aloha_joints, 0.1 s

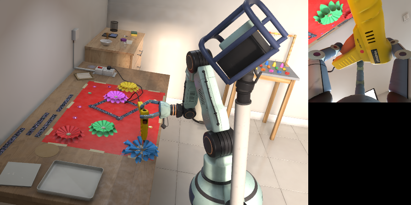R joints 67 29 134 -75 -91 -15, 344 -287 944, 98 16 -9, 0 50 87, 76, tips 0 -54 147, 63 34 147, -11 8 145. Torso joints 158. Base. Camera 218 1137 1722, 4 -89 -45, -99 -11 13
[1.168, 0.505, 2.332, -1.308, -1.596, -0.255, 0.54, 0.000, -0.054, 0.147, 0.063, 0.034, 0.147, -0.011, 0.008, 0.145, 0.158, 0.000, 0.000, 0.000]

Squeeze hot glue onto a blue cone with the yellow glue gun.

[1.155, 0.486, 2.292, -1.189, -1.496, -0.086, 0.43, -0.001, -0.042, 0.146, 0.059, 0.032, 0.148, -0.011, 0.001, 0.143, 0.158, 0.000, 0.000, 0.000]
